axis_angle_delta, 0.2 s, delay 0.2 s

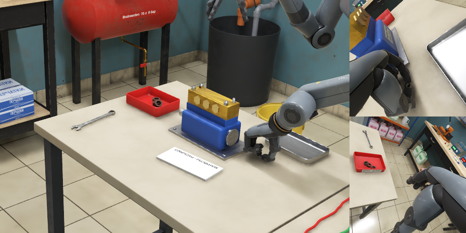R 480 -174 263, 0 0 -100, 100 0 0, 96, tips 17 -13 122, 29 106 123, 6 107 125, -18 107 121. L 392 312 -1, -1 -1 -100, -73 68 0, 2, tips 17 -32 107, 25 -57 109, 6 -44 74, -13 -40 65. Base. Camera 634 1745 787, 0 -90 -43, -100 -3 5

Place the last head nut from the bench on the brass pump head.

right position: 0.0 0.0 0.0
left position: 0.0 0.0 0.4; gripper: 0.0; thumb: 0.1 -0.5 -0.2; index: 0.0 0.4 -0.2; middle: 0.0 0.0 -0.4; ring: 0.0 0.0 -0.4
base: 0.0 0.0 0.0
